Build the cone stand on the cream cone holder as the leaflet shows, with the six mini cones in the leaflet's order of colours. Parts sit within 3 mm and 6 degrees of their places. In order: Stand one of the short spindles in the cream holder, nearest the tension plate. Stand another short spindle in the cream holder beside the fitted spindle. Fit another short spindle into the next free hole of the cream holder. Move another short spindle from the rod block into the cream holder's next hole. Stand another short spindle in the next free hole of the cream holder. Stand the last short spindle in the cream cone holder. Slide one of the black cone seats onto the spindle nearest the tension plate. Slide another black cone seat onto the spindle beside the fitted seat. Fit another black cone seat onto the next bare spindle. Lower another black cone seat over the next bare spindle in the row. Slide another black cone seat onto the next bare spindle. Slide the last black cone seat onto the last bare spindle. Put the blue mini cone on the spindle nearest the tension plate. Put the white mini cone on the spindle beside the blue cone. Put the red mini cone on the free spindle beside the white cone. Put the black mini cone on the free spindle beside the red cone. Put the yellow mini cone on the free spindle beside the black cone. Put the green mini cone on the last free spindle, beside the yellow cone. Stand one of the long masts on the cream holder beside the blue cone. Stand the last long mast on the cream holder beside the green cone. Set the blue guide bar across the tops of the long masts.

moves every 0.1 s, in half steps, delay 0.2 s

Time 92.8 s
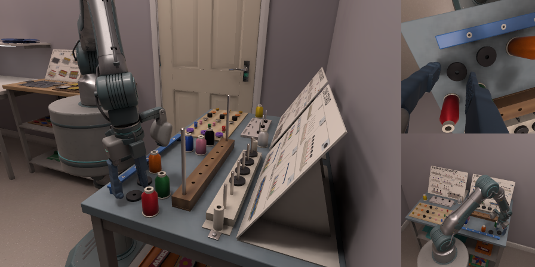C521 R458591389510599507578487562053e427449433

R497514500
R497508500500500500500
hold
hold
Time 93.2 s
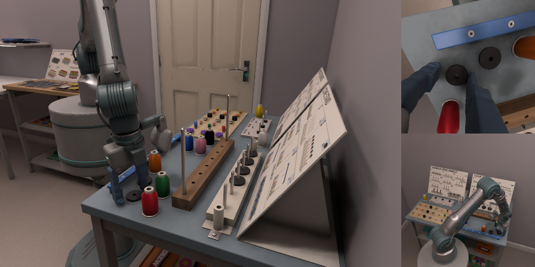C521 R458595389510599508578487562053e428452430

hold
hold
R499500502501500498477
hold
hold
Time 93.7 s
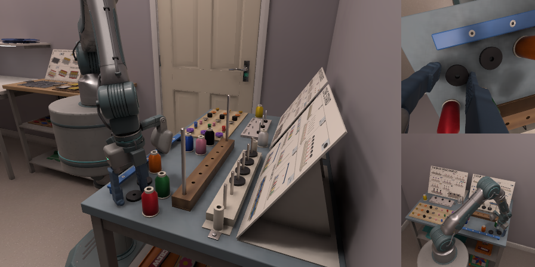C521 R458596388510599507578488562053e428452430

hold
hold
hold
hold
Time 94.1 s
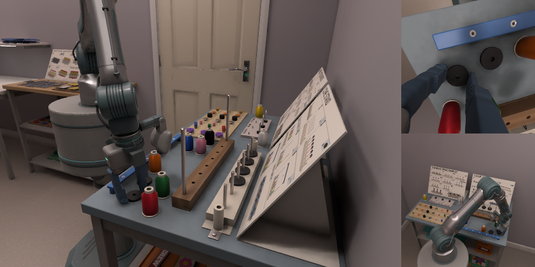C521 R458596388510599508578487562041e428452430

hold
R500484503
R500464503
R498432503
R499408504
R506396505
